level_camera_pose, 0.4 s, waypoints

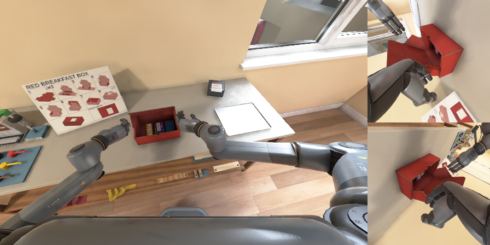R 20 485 414, 3 29 96, -97 23 -4, 27, tips 17 25 123, 25 69 125, 6 69 125, -15 69 121. L -323 518 373, -41 44 80, -90 -5 -44, 33, tips 16 -22 124, 26 -72 125, 6 -71 125, -15 -72 121. Base. Head 0 52. Camera 668, 0 79 62, 100 0 0
R505621354503529596403523496027t500500500i500500500m500500500r500500500 L419629343459544580410495456033t500500500i500500500m500500500r500500500 B500500500 E500500

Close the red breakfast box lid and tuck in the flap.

R504602355503523597412547491029t500499500m500501500r500501500 L409628365449557565416486447045t500508500i501491500m500491500r499492500
